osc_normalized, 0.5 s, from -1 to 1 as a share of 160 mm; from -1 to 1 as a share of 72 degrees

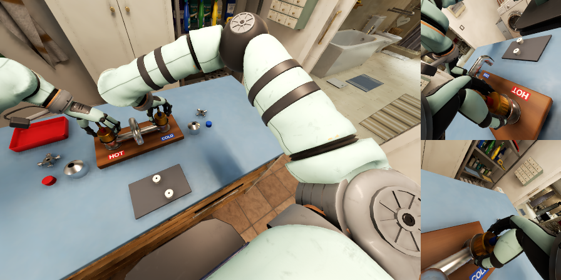R 559 -95 85, 0 0 -100, 46 -89 0, 49, tips 13 8 105, 20 70 105, 6 70 105. L 559 86 88, -1 0 -100, 30 95 0, 49, tips 13 -9 105, 20 -69 106, 5 -70 106. Base. Camera 151 -40 466, 49 -36 -79, -49 -87 8

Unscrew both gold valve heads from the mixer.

[0.008, -0.004, 0.014, 0.003, -0.009, -0.128, -0.22, 0.000, 0.000, 0.000, 0.000, 0.000, 0.000, 0.000, 0.000, 0.000, -0.003, 0.003, 0.002, -0.006, 0.001, -0.132, -0.20, 0.000, 0.000, 0.000, 0.000, 0.000, 0.000, 0.000, 0.000, 0.000, 0.000, 0.000, 0.000]
